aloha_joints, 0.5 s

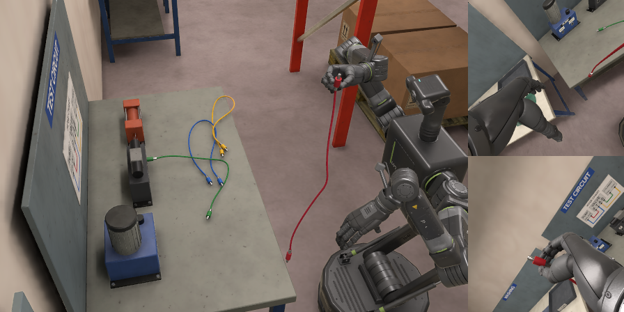R joints 150 22 -86 93 -121 59 -13, 448 70 1527, 49 86 13, 87 -50 0, 11, tips 14 32 124, 23 59 126, 6 56 126, -10 43 56, -22 42 51. L joints 107 60 -52 98 84 -114 33, 434 353 1192, -12 0 -99, -99 0 12, 96, tips 15 12 123, 21 -106 124, 4 -106 125, -13 -107 122, -28 -104 102. Torso joints 247. Base. Camera 977 1102 2264, -16 -72 -67, -98 21 1
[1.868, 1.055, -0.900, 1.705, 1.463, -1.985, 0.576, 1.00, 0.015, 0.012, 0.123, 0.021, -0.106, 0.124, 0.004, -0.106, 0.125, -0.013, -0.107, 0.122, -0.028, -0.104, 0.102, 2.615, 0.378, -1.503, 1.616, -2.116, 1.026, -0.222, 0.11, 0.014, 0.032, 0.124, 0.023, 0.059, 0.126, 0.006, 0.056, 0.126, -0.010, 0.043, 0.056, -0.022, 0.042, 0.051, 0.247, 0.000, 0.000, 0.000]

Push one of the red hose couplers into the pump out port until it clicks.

[1.868, 1.055, -0.900, 1.705, 1.463, -1.985, 0.576, 1.00, 0.015, 0.012, 0.123, 0.021, -0.106, 0.124, 0.004, -0.106, 0.125, -0.013, -0.107, 0.122, -0.028, -0.104, 0.102, 2.615, 0.378, -1.503, 1.615, -2.115, 1.026, -0.223, 0.00, 0.017, 0.053, 0.116, 0.021, 0.045, 0.120, 0.005, 0.047, 0.121, -0.011, 0.042, 0.056, -0.021, 0.042, 0.051, 0.247, 0.000, 0.000, 0.000]
